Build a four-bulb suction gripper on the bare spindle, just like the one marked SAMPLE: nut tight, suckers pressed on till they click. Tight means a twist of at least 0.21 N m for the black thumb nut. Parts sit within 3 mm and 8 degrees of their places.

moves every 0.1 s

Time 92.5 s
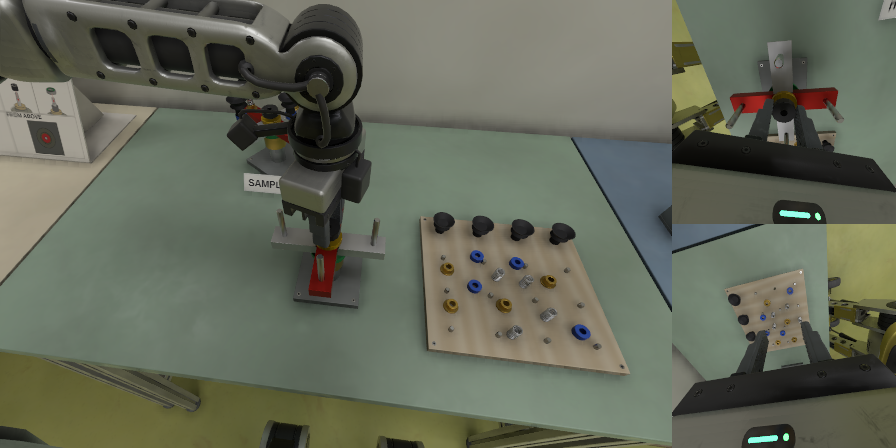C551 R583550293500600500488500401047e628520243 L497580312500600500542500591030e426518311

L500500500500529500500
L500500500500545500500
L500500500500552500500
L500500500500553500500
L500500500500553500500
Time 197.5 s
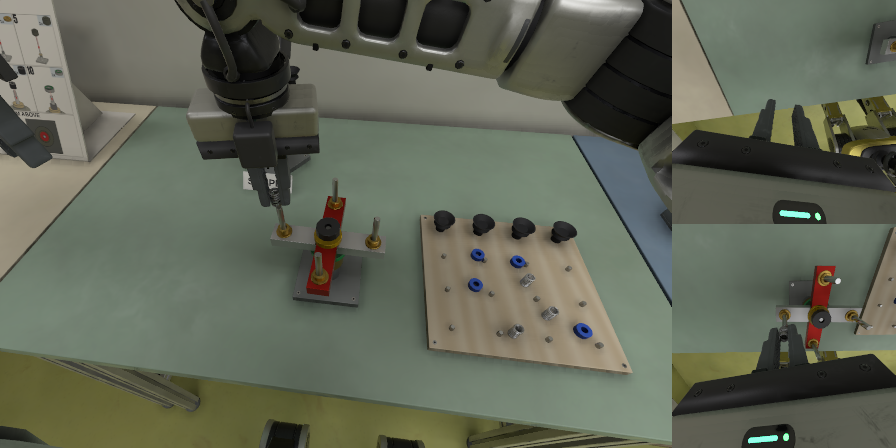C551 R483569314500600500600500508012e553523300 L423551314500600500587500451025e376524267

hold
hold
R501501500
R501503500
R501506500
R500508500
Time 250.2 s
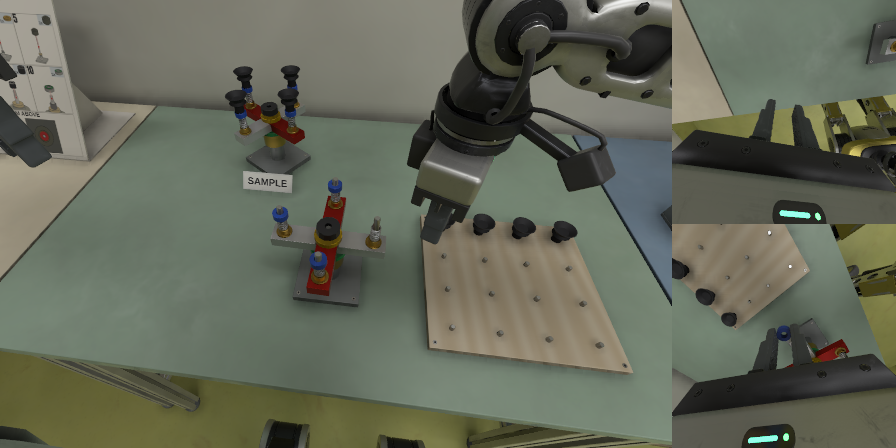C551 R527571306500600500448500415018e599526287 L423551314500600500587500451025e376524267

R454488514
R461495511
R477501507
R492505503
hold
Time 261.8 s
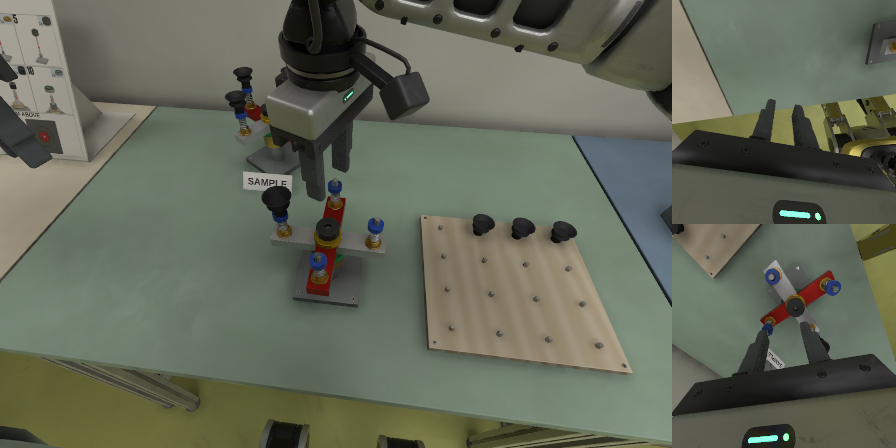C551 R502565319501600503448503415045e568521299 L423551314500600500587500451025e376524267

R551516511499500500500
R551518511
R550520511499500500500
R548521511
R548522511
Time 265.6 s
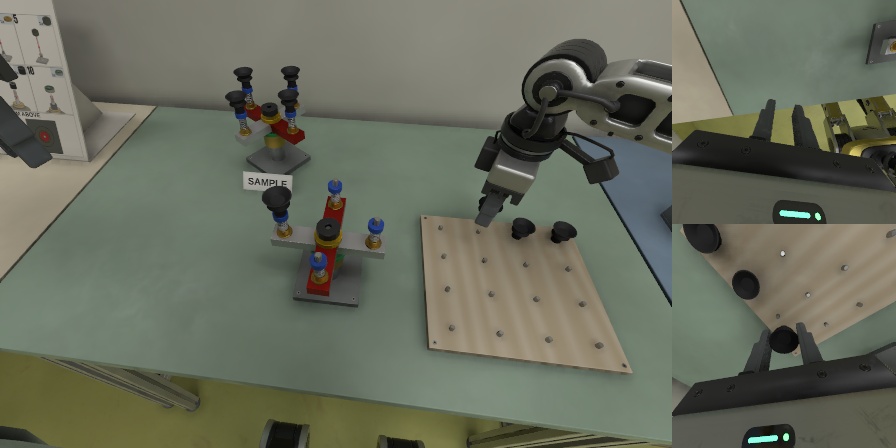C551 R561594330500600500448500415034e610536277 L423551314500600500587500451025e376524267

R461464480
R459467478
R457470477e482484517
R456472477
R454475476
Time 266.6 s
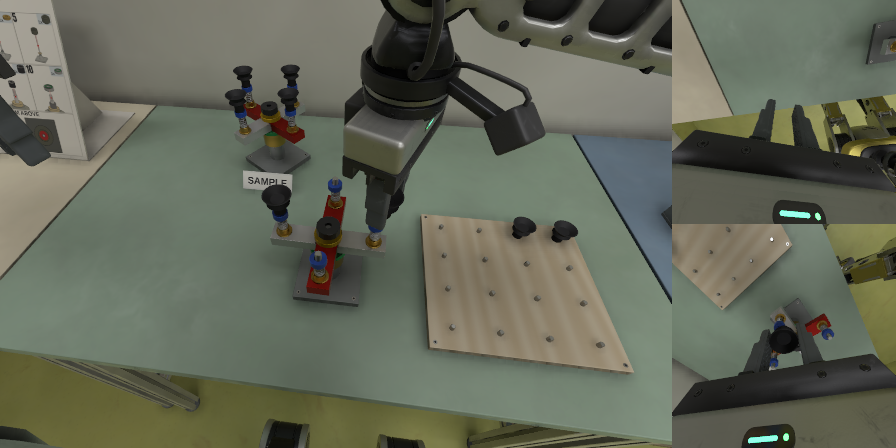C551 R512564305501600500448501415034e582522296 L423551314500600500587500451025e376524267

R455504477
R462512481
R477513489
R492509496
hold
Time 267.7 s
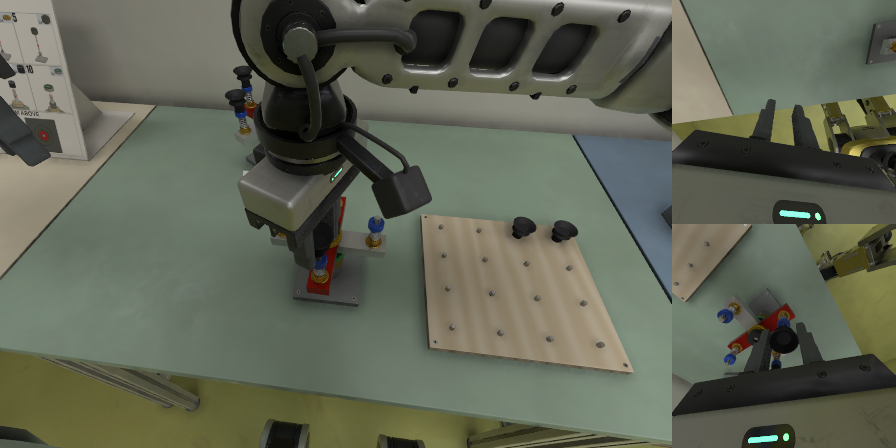C551 R496569297500600500448500415034e568523300 L423551314500600500587500451025e376524267

R500506500
R500506500
R500506500
R500506500
R500506500
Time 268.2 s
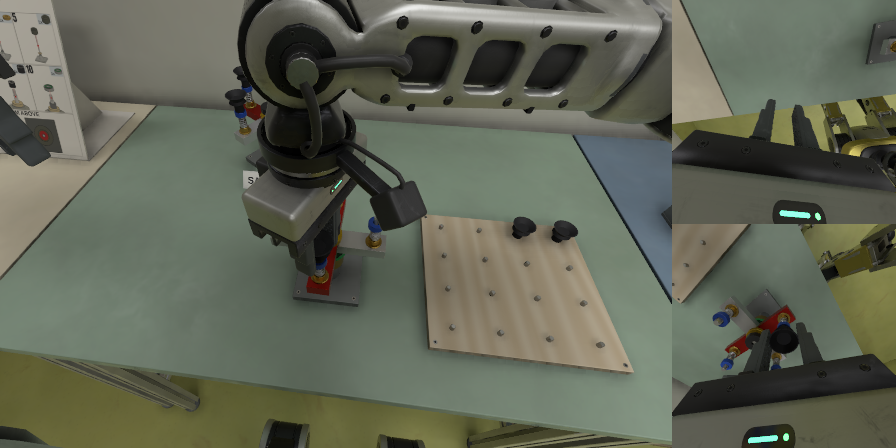C551 R496572297500600500448500415034e568524300 L423551314500600500587500451025e376524267

hold
hold
R500501500
R500499500
R500498500
hold
hold
R500500500
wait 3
R500500500500500500515
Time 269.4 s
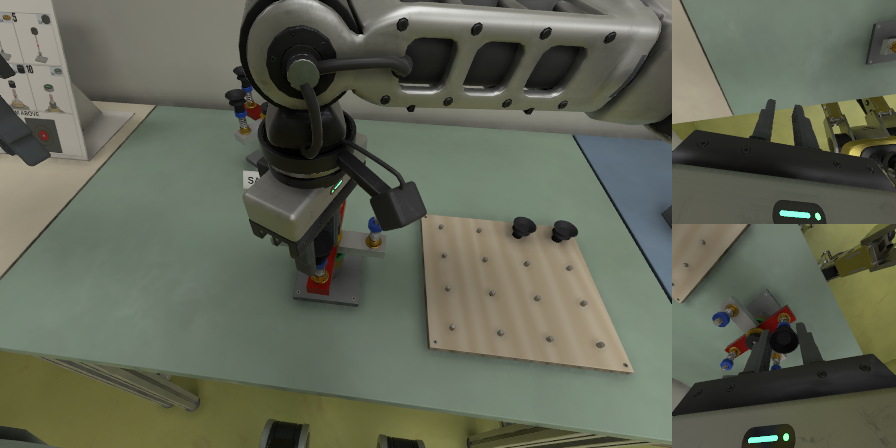C551 R496573297500600500448500415034e568524300 L423551314500600500587500451025e376524267

R500500500500500500511
hold
hold
R501494500
R502478501
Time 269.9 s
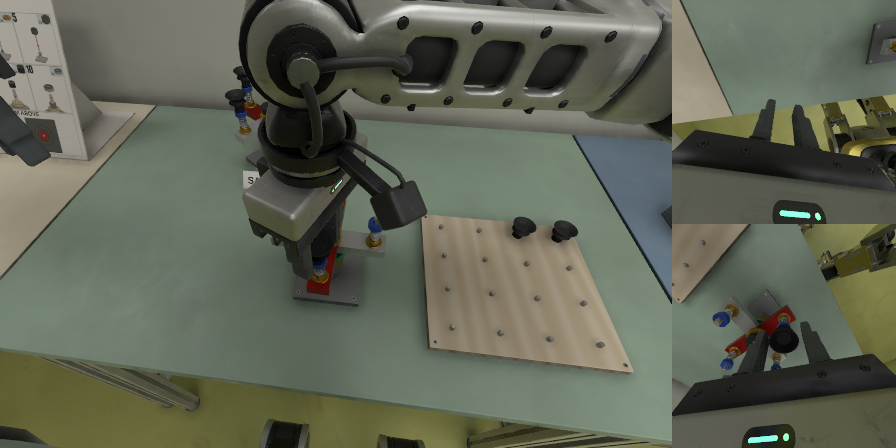C551 R496572297500600500448500415045e568524300 L423551314500600500587500451025e376524267

R511470504
R530480511
R546495518
R553507521
R553513521
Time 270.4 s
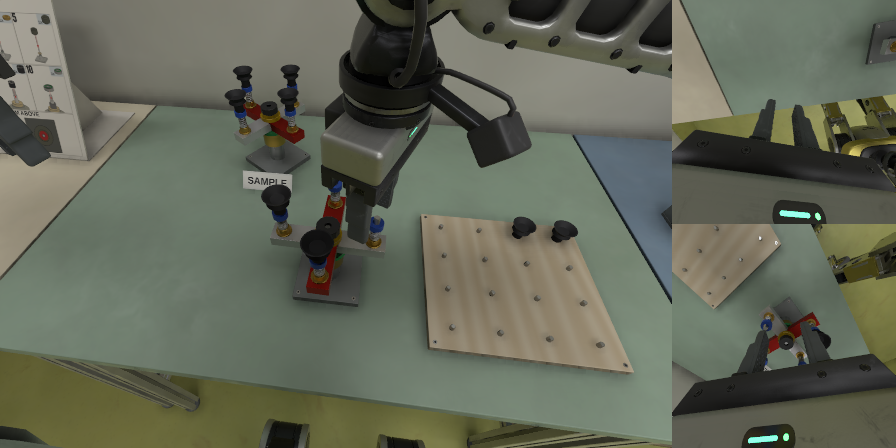C551 R513565304500600500448500415045e584522295 L423551314500600500587500451025e376524267

R552516520
R551518520
R551519520
R550520520
R550521520
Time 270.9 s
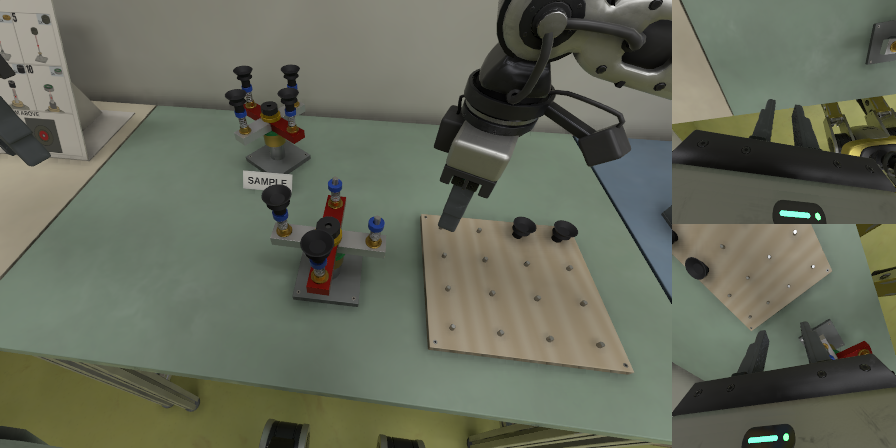C551 R541574314500600500448500415045e605529282 L423551314500600500587500451025e376524267

R549522520
R549524520
R548525519
R548526519
R546527518
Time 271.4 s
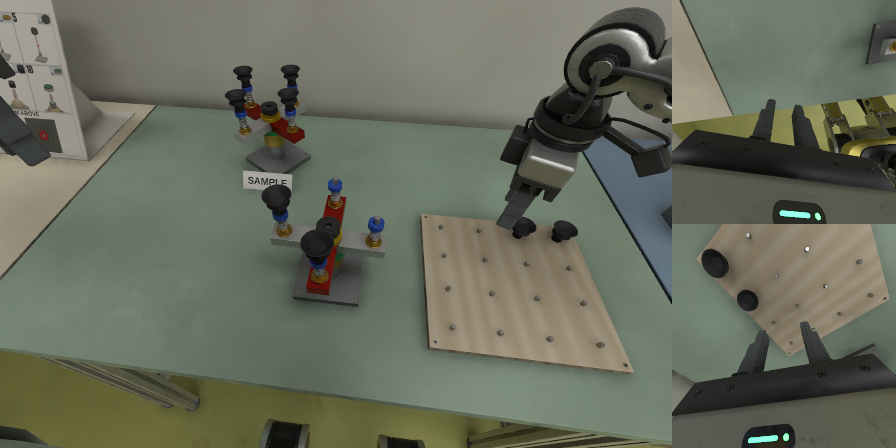C551 R567587324500600500448500415045e615534271 L423551314500600500587500451025e376524267

R540526516
R530522512
R516514506
R504506502
hold
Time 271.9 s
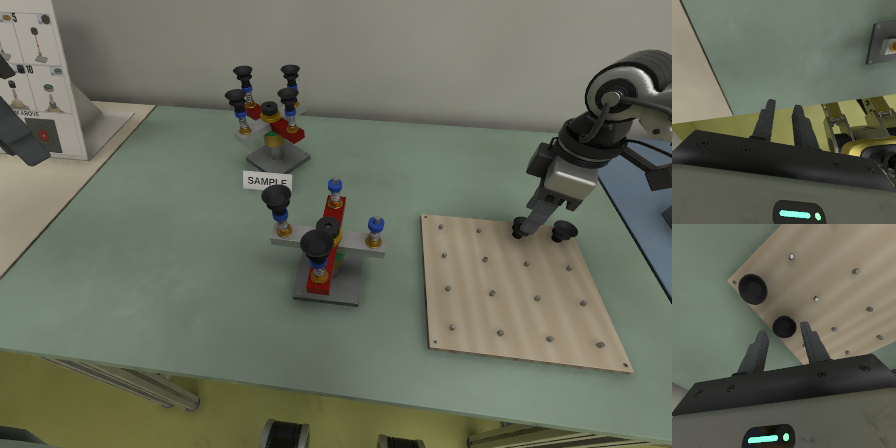C551 R580597329500600500448500415045e617538268 L423551314500600500587500451025e376524267

R499500500
hold
hold
R500508500
R500517500
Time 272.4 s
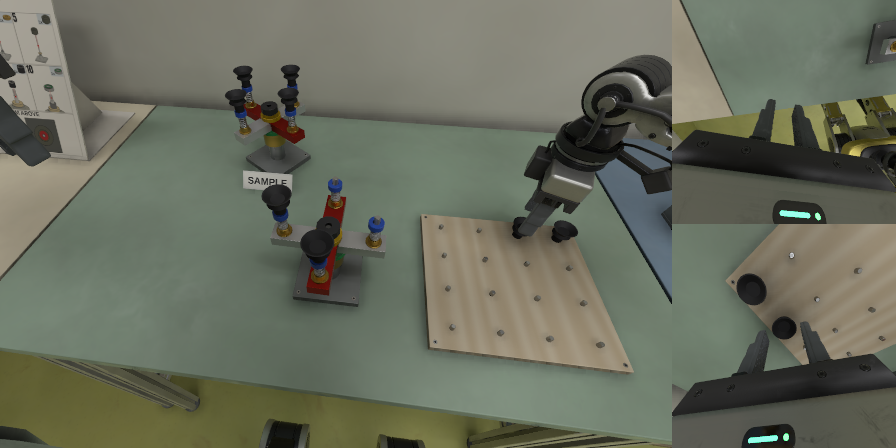C551 R580599329500600500448500415045e617538268 L423551314500600500587500451025e376524267

R500522500
R500520500
R500513500
R500506500
R500502500
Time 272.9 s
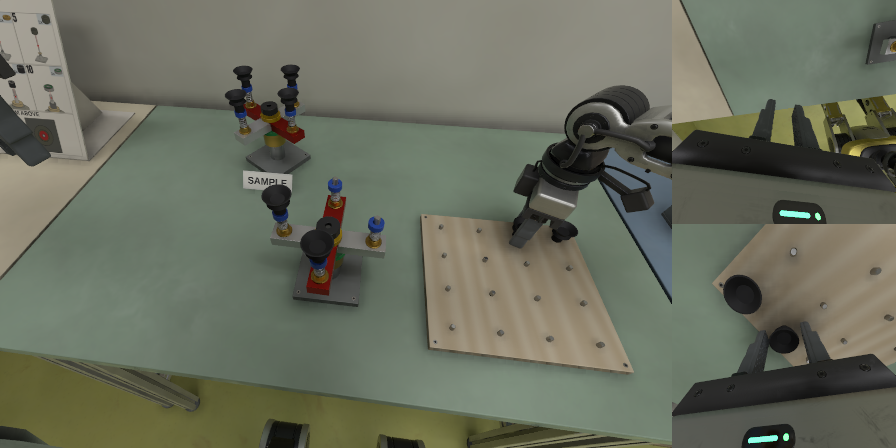C551 R580606329500600500448500415045e616541268 L423551314500600500587500451025e376524267

hold
R500500500
R500500500500500500460
R500500500500500500460
R500500500500500500466
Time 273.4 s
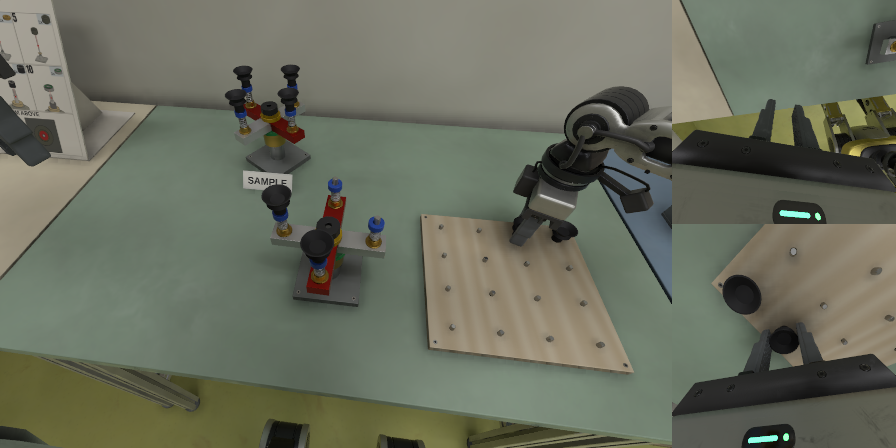C551 R580606329500600500448500415034e616541268 L423551314500600500587500451025e376524267

hold
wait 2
R500493500
R499485500
R494476500e500489503
R485471499e498487506
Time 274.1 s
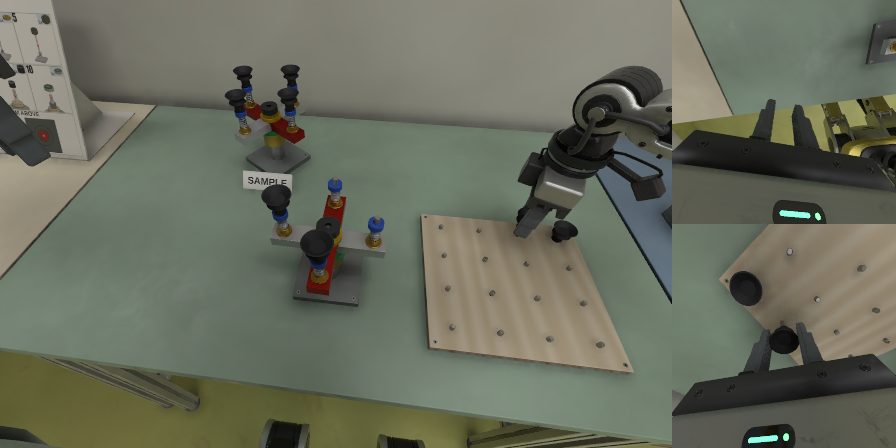C551 R578599329500600500448500415034e617539268 L423551314500600500587500451025e376524267

R470470499e492489513
R457472499e486492519
R451474499e481491524
R449476498
R449476498
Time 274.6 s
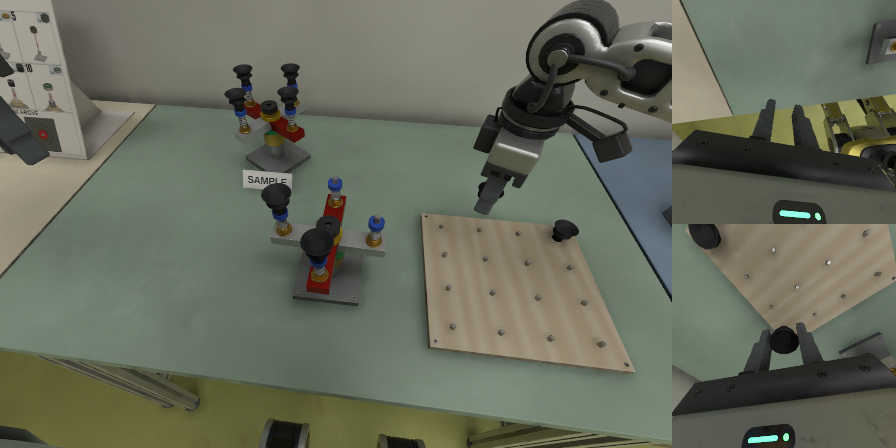C551 R555584329500600500448500415034e609533278 L423550314500600500587500451025e376524267

R448477498
R448478498
R448479498
R448479499
R448480498
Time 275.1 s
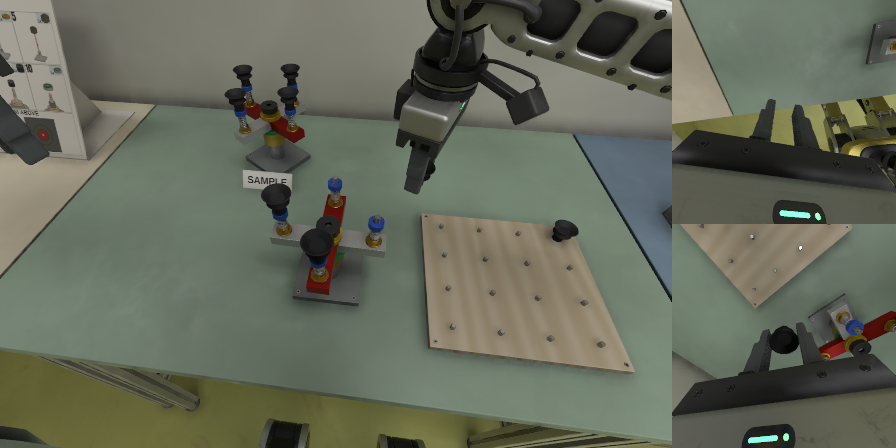C551 R530574328500600500448500415034e591528292 L423550314500600500587500451025e376524267

R447482498
R447484498
R451490499
R458497499
R475503499
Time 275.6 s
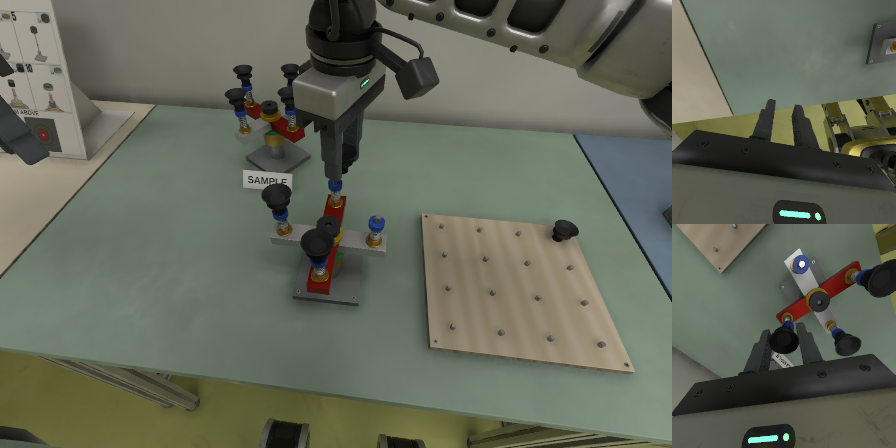C551 R502567327501600500448500415034e569524299 L423550314500600500587500451025e376524267

R491505500
R500504500
hold
hold
hold
R501502500
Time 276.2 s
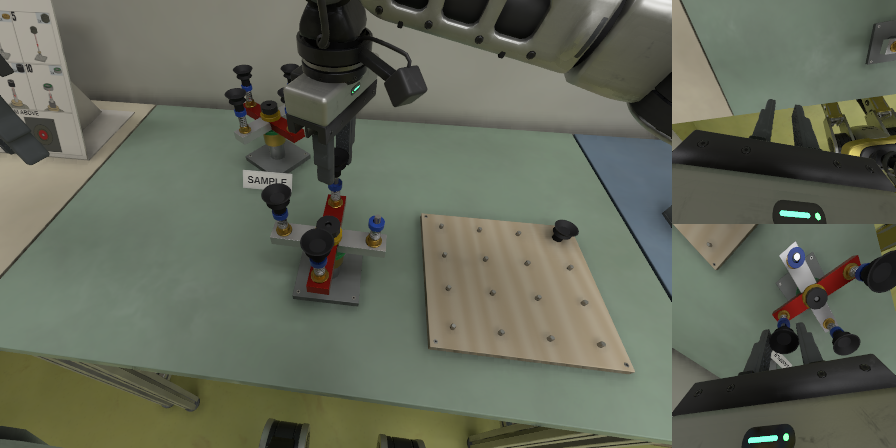C551 R501568327500600500448500415034e567524300 L423550314500600500587500451025e376524267

R501504500
R500505500
R500506500
R500506500
R500506500
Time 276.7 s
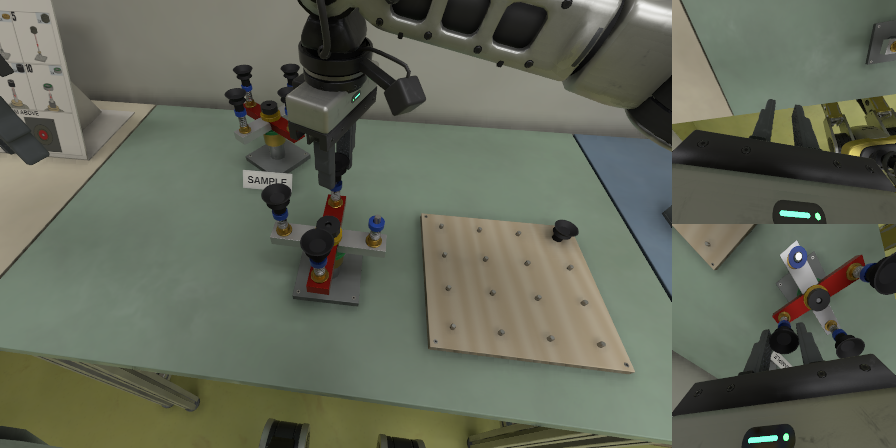C551 R502571327500600500448500415034e567526300 L423550314500600500587500451025e376524267

R500507500
R500506500
hold
hold
R500501500 Le499494497
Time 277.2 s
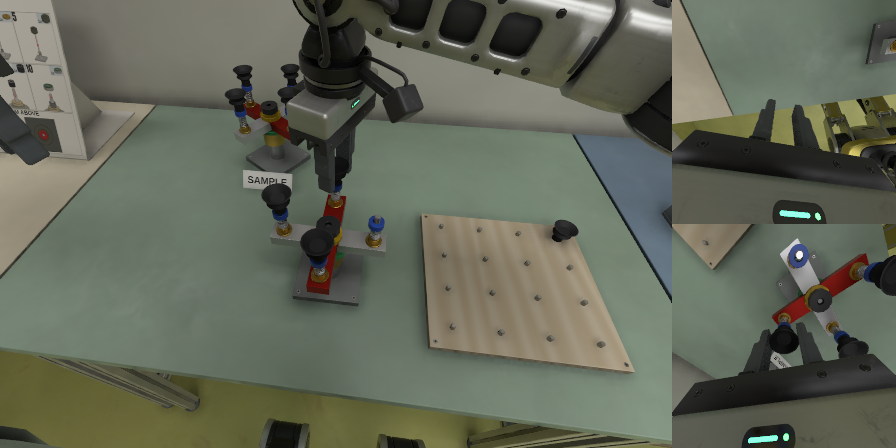C551 R501572328500600501448501415034e567526300 L423550314500600500587500451025e376524267

R500499499
R500498499
hold
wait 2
R500500500500500500500
hold
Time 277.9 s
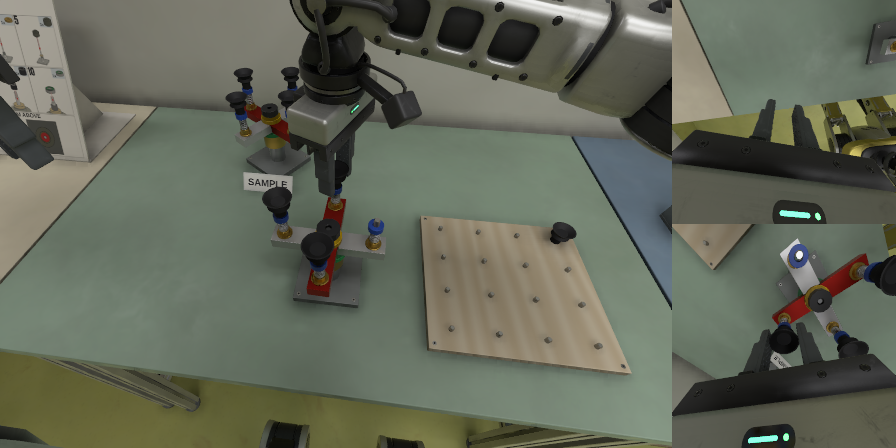C551 R500572327500600501449501414034e566525300 L422550312500600500588500452025e375522265

hold
hold
R500500500500500500514
R500500500500500500511
hold
hold
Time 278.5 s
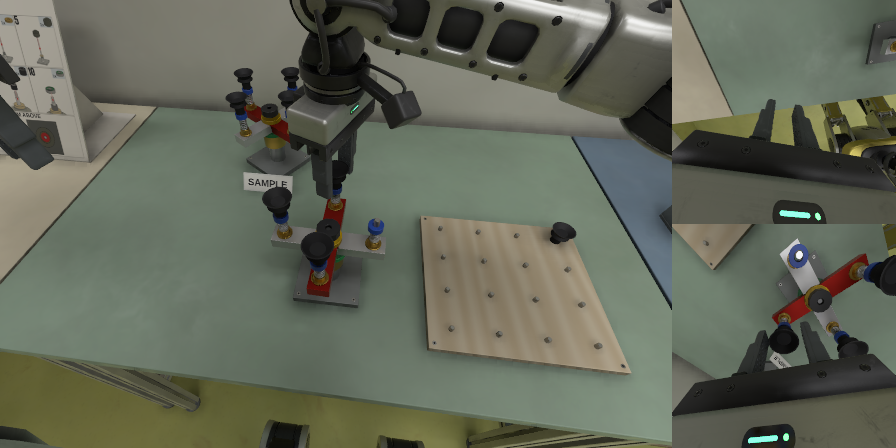C551 R500572327500600501449501414045e566525300 L422550312500600500588500452025e375522265

R500494500
R501480499
R509472500
R527480500
R544494500
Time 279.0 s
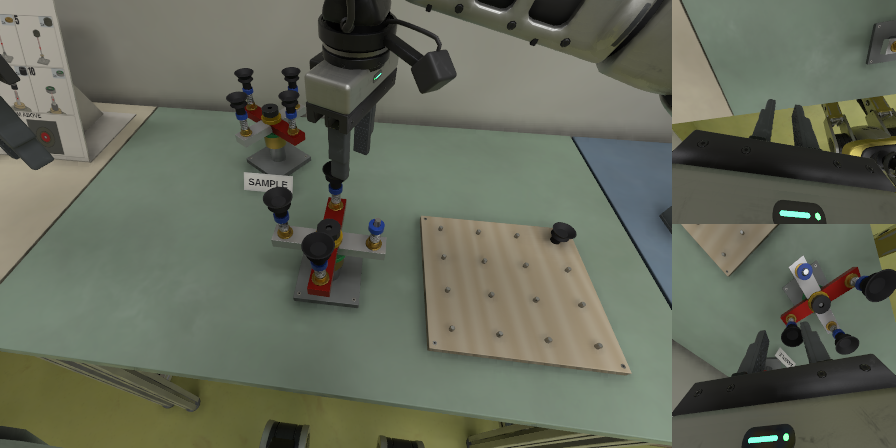C551 R508563327500600501449501414045e571521299 L422550313500600500588500452025e375522265

R552506501499500501500
R552514501
R551518500
R550519500
R550520500
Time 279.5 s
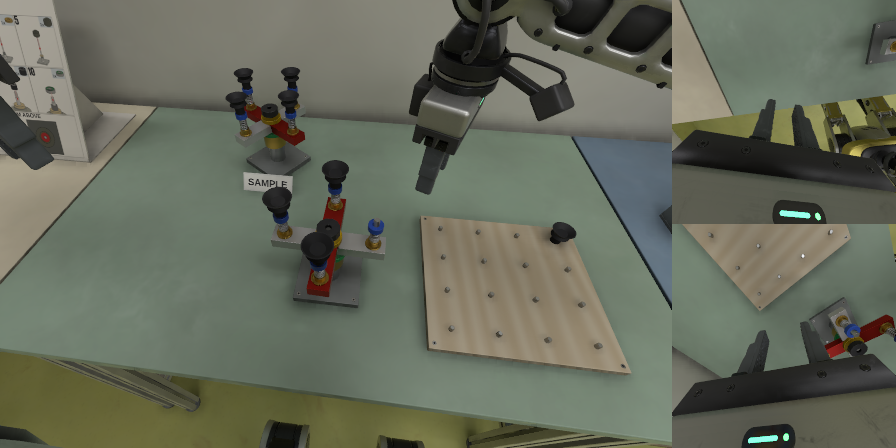C551 R535571327499600500449500414045e594526290 L422550312500600500588500452025e375522265

R550521500500500499500
R550520501
R550520501
R550521500
R550521500
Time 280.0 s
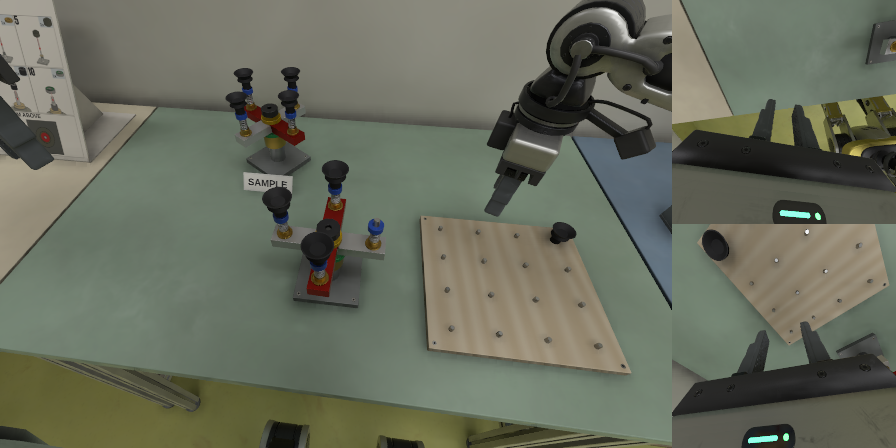C551 R562582327500600500449500414045e610531277 L422550312500600500588500452025e375522265

R550520500
R550520501
R550520501
R549519500
R544516500
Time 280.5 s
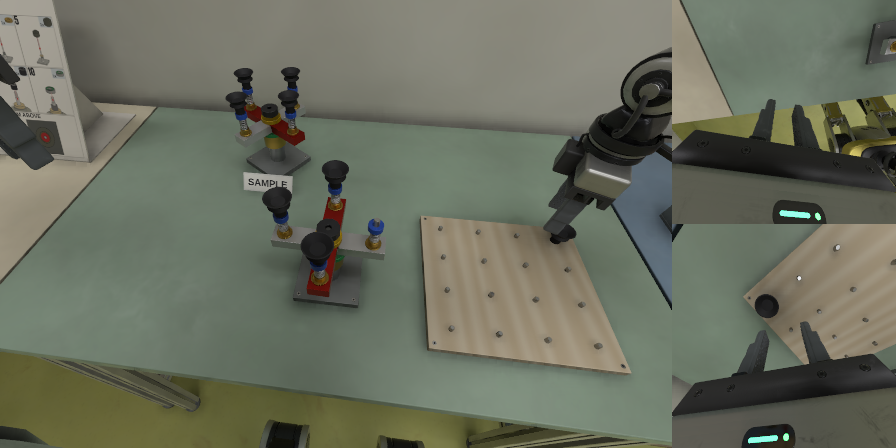C551 R586592327500600500449500414045e619534264 L422550312500600500588500452025e375522265

R534513500
R518509500
R506505500
R500502500
hold
hold
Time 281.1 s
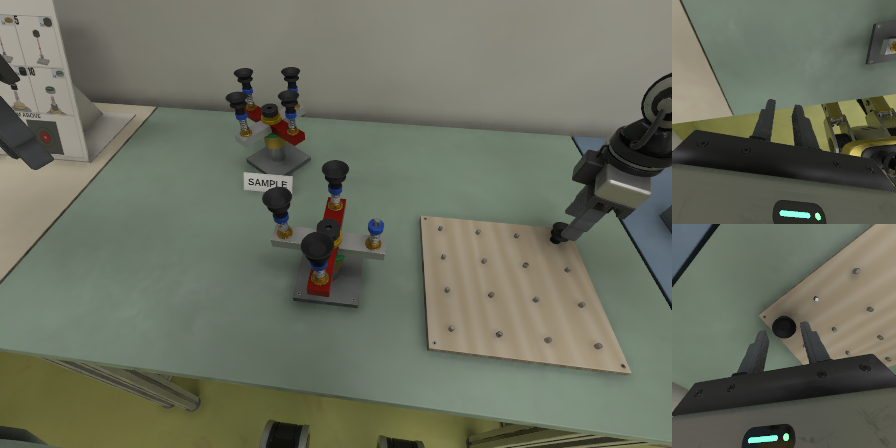C551 R595596327500600500449500414045e621535260 L422550312500600500588500452025e375522265

hold
R500508501
R500517501
R500521500
R500519500
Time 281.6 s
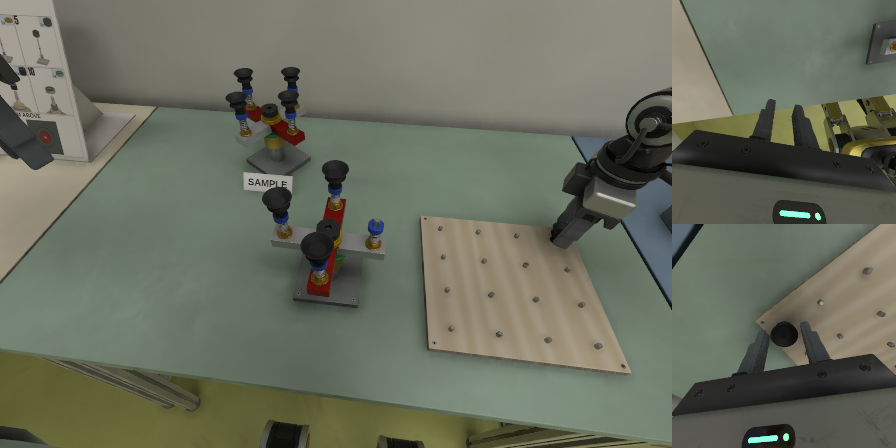C551 R595603327500600500449500414045e621537261 L422550312500600500588500452025e375522265

R500513500
R500507500
hold
hold
R499500500500500500460
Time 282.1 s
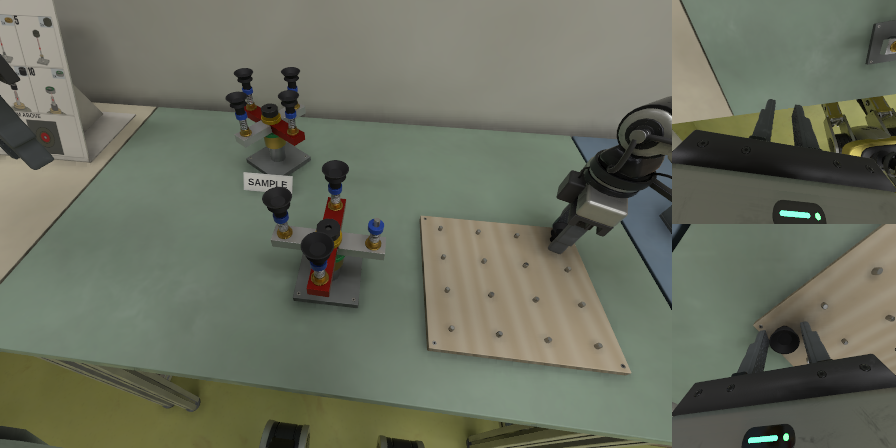C551 R595606327500600500449500414044e620539261 L422550312500600500588500452025e375522265

R499500500500500500460
R500500500500500500465
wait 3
R500493500
R499485500
R495477499e502489500
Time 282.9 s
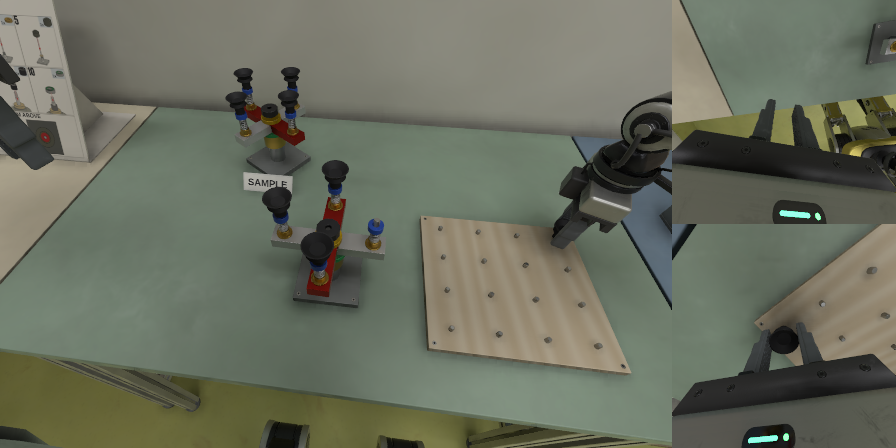C551 R595604327500600500449500414034e621538261 L422550312500600500588500452025e375522265

R488473497
R474472495
R462474492
R455476490
R453478489
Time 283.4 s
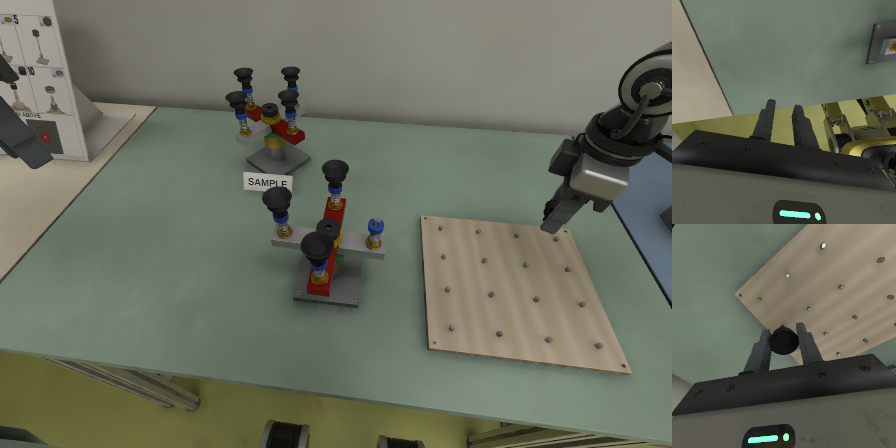C551 R582590325500600500449500414034e619533264 L422550312500600500588500452025e375522265

R453479489
R453480490
R452480490
R452481489
R452481489e477490526
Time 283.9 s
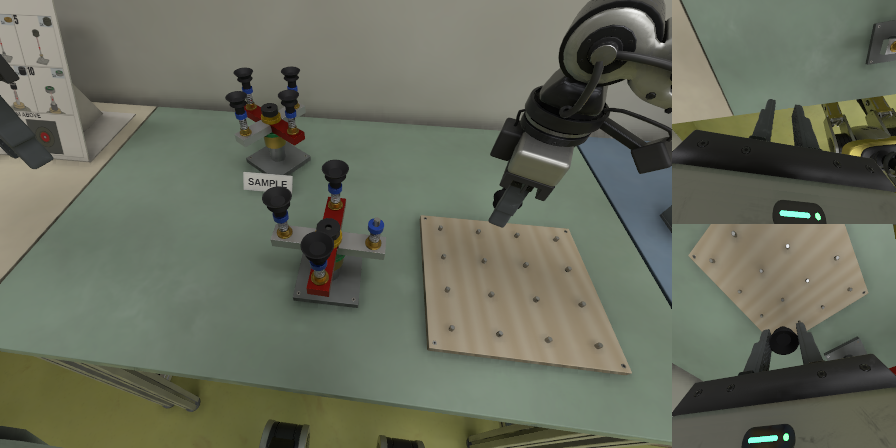C551 R554578319500600500449500414034e611531275 L422550312500600500588500452025e375522265

R452482490
R452483490
R451483489
R451484489
R452486490
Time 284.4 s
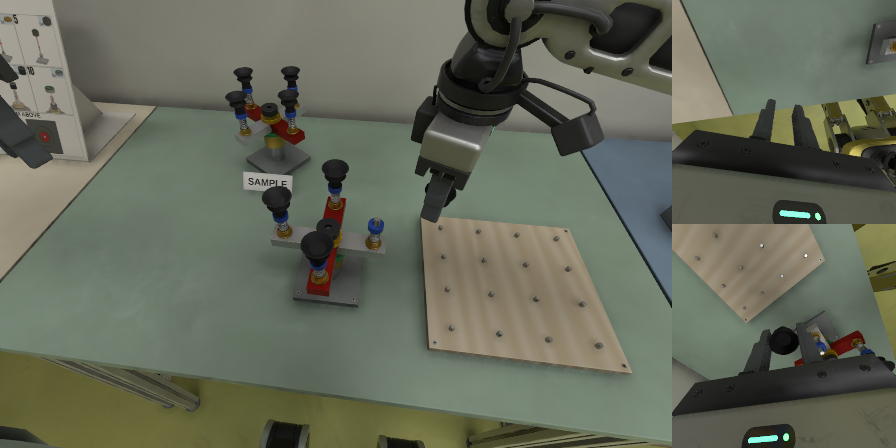C551 R529570313501600500448500415034e596527289 L423551314500600500587500451025e376524267

R455493490
R462498492
R478503495
R493506499
R500505500
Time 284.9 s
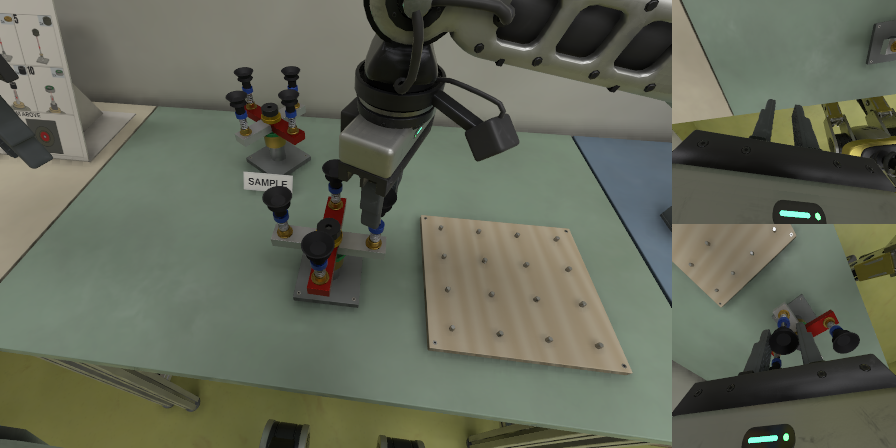C551 R514569310500600500448500415034e584526295 L423551314500600500587500451025e376524267

hold
hold
R499500499497500502500
R499500499495500504500
hold
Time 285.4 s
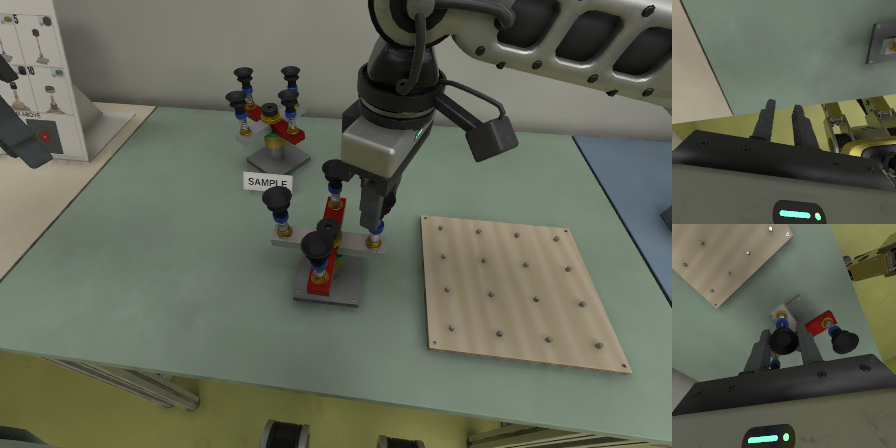C551 R514570310497600496448496415034e584527295 L423551314500600500587500451025e376524267

R500500500499500502500
R500502500
R500504499500500500500
R500505499
R500506500
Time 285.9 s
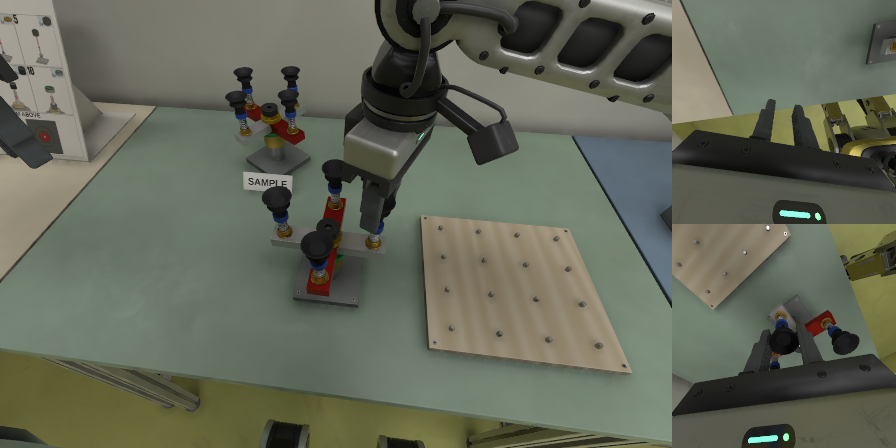C551 R514571309496600496448494415034e585528295 L423551314500600500587500451025e376524267

R500506500
R500506500
R500506500
R500506500
R500504500
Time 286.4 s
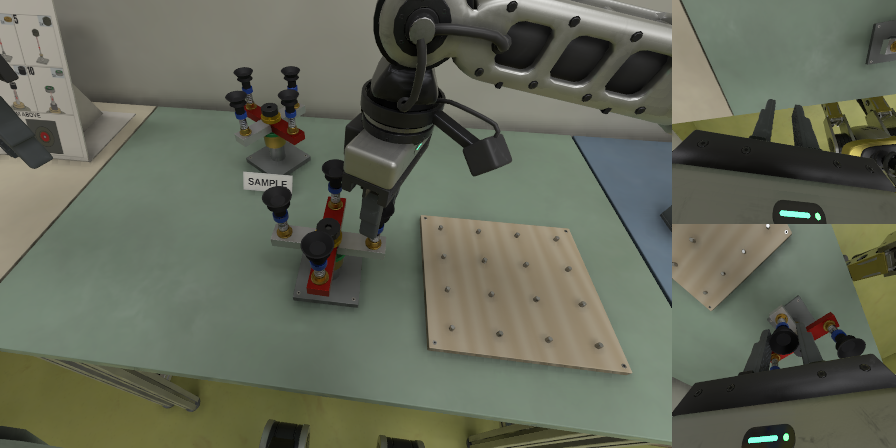C551 R514574310496600496448494415034e585530295 L423551314500600500587500451025e376524267

hold
hold
R500501500
R500499500
R500498500
hold
hold
R500500500
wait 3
R500500500500500500515
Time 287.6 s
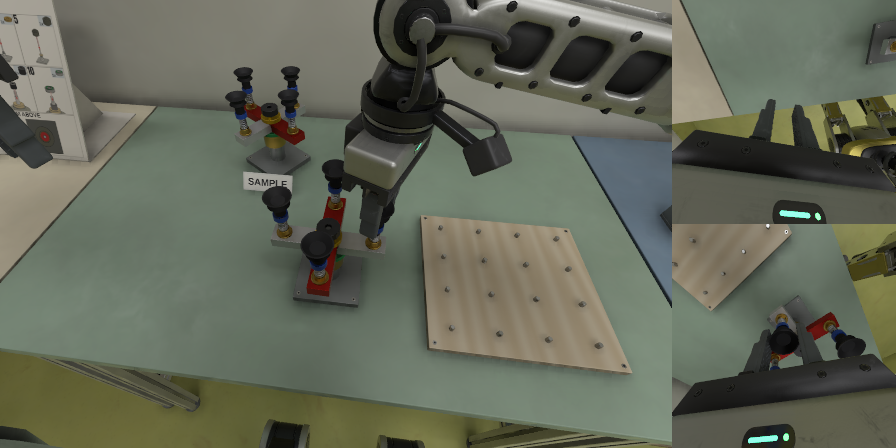C551 R514574310496600496448494415036e585530295 L423551314500600500587500451025e376524267

R500500500500500500511
hold
hold
R500494500
R501478499
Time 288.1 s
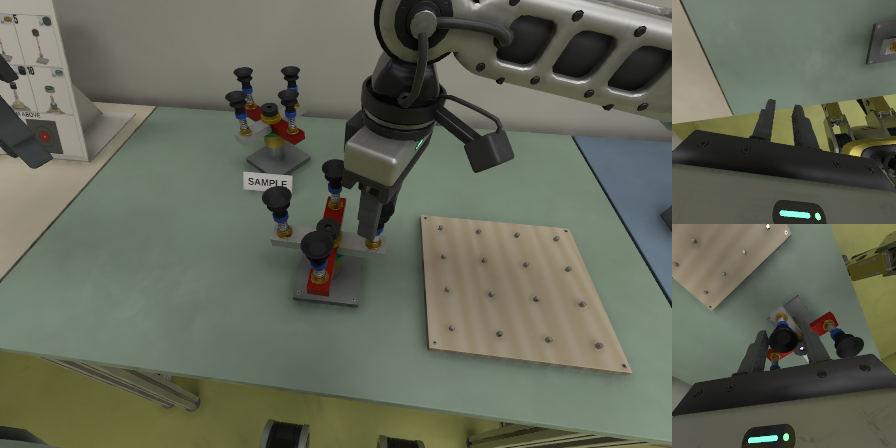C551 R514572309496600495448494415045e585529295 L423551314500600500587500451025e376524267

R506464496e502475498
R517458487e515468491
R529459479e528466482
R536463475e534467475
R536472474e533478474
